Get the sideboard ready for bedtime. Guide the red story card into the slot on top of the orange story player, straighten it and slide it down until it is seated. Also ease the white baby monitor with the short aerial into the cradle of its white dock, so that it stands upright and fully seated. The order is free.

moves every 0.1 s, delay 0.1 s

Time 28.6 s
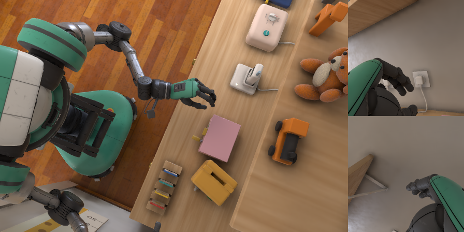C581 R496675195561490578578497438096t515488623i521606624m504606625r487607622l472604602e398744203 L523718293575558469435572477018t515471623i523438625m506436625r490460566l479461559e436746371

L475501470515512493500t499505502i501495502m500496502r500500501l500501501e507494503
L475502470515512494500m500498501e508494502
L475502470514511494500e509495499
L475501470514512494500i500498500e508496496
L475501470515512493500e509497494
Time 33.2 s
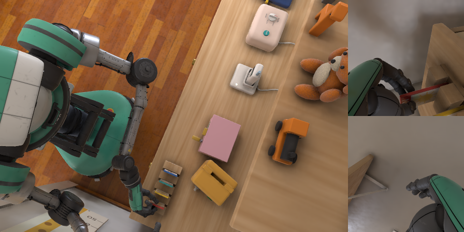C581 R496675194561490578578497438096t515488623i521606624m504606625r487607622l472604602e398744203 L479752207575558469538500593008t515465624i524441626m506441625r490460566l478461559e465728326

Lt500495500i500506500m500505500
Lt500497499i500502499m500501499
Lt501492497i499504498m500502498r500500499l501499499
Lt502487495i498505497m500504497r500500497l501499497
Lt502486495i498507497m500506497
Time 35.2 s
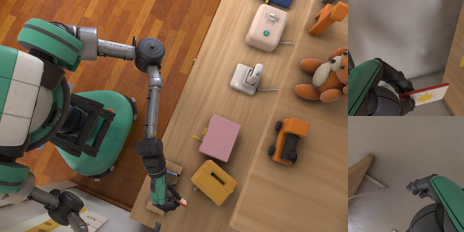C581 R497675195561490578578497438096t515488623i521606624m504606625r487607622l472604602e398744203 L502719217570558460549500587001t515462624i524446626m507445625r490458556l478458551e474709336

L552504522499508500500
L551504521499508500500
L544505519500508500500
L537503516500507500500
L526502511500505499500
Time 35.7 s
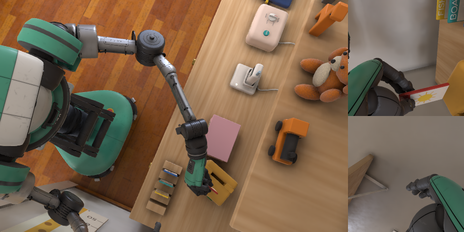C581 R497675195561490578578497438096t515488623i521606624m504606625r487607622l472604602e398744203 L528721229564558450561501579001t515462624i524446626m507445625r490458556l478458550e474708341

L516501507
L507500503500501499500
hold
hold
hold
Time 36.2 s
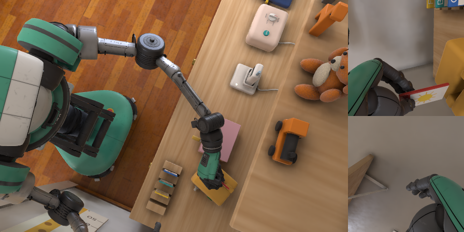C581 R496675194561490578578497438096t515488623i521606624m504606625r487607622l472604602e398744203 L536722232562558447565501576001t515462624i524446626m507445625r490458556l478458550e474709338

L501503502499500501500
L502506504499501502500
L503508504499501503500
L502507503499501502500
L501504501499500501500
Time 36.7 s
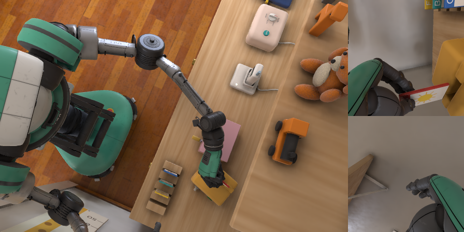C581 R497675195561490578578497438096t515488623i521606624m504606625r487607622l472604602e398744203 L536725233560559445565504576001t515462624i524446626m507445625r490458556l478458550e473710339

hold
hold
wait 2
L500504501500500501500
L501508501e500500501
L501511500
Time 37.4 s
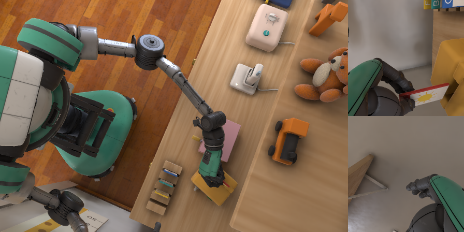C581 R496675194561490578578497438096t515488623i521606624m504606625r487607622l472604602e398744203 L537726234559559445565505576001t515462624i524446626m507445625r490458556l478458550e473711338

L500512500
L499513500t503487496r500499500
L499513500
L499511500
L500509500
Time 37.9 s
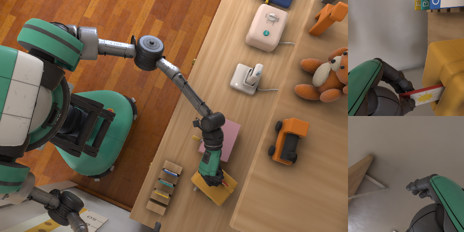C581 R497675194561490578578497438096t515488623i521606624m504606625r487607622l472604602e398744203 L537732234559559445565505576001t515462624i524446626m507445625r490457556l478458550e472713339

hold
hold
hold
L499500500
hold
hold
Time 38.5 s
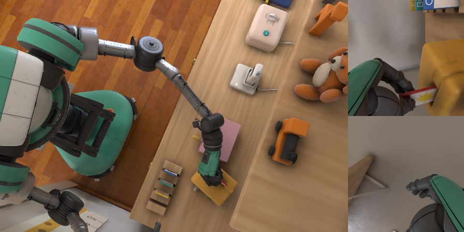C581 R496675194561490578578497438096t515488623i521606624m504606625r487607622l472604602e398744203 L537735234559559445565505576001t515462624i524446626m507445625r490457556l478458550e472714338

L500500499501500500500
L500500499502500499500t501494498i499503499m499503499
Lt501500500i500501500m500501500
Lt500501500i500499500m500499500
Lt500501500i500498500m500498500
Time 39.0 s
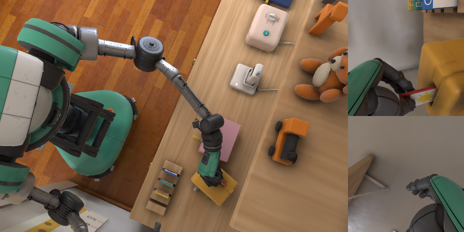C581 R496675194561490578578497438096t515488623i521606624m504606625r487607622l472604602e398744203 L537735233560560446565503576003t515463625i524445626m506444625r490457556l478458550e472714338

Lt500502500i500497500m500497500
Lt500503500i500497500m500497500
Lt500508500i500492500m500492500r500502503l500502503
L499499500t500508500i500491500m500492500r500503504l500501503
Lr500502507l501502506
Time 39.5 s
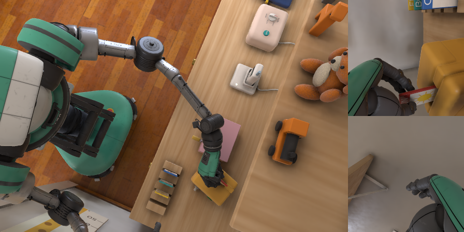C581 R497675194561490578578497438096t515488623i521606624m504606625r487607622l472604602e398744203 L537735233560560446565503576015t515468625i524439626m506438625r490458557l478459552e472714338

Ll500501503
Lr500500504l501502503
Lr500500502l501501503
L499496500r500500502
L498489501r500500502l500500502
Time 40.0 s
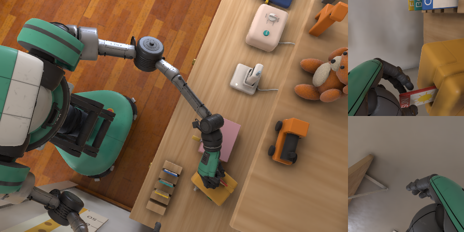C581 R497675194561490578578497438096t515488623i521606624m504606625r487607622l472604602e398744203 L537735233560560446565503576024t515473625i524433626m506434625r490460564l479461558e472714338

L497478503t500505500i500496500m500495500
L496466505t500510500i500490500m500490500l500500501
L491460508t500515500i500485500m500485500
L484461513t500513500i500487500m500487500e503484520
L476468521e501487531
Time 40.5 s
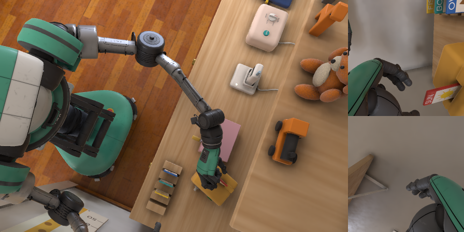C581 R497675194561490578578497438096t515488623i521606624m504606625r487607622l472604602e398744203 L534721236560559446565504576047t515484625i524422626m507422625r490460566l479461559e473709341

L468476528
L464484530
L467488527
L475491520
L484495513
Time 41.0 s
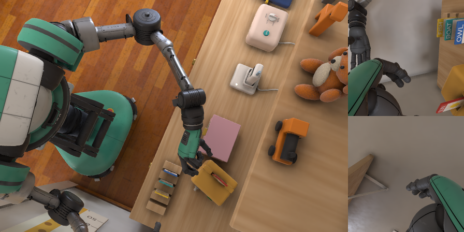C581 R496675195561490578578497438096t515488623i521606624m504606625r487607622l472604602e398744203 L518710248560559446565503576058t515489625i524417626m507417625r490460566l479461559e471706359

L491497507
hold
hold
hold
hold
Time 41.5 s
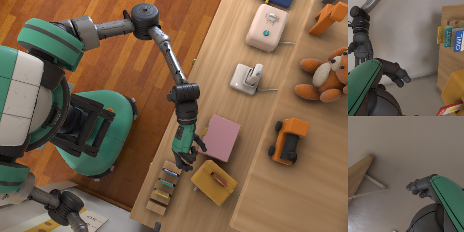C581 R496675194561490578578497438096t515488623i521606624m504606625r487607622l472604602e398744203 L515709251559560446565504576058t515489625i524417626m507417625r490460566l479461559e470706364

hold
hold
hold
hold
hold
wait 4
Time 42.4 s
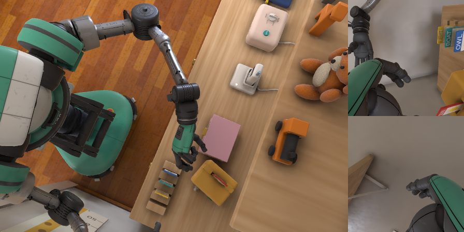C581 R496675194561490578578497438096t515488623i521606624m504606625r487607622l472604602e398744203 L515709251559560446565504576058t515489625i524417626m507417625r490460566l479461559e470706364

hold
hold
hold
hold
hold
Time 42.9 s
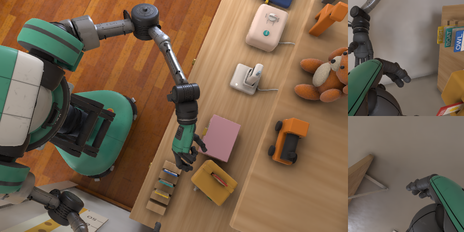C581 R496675194561490578578497438096t515488623i521606624m504606625r487607622l472604602e398744203 L515709251559560446565504576058t515489625i524417626m507417625r490460566l479461559e470706364

done
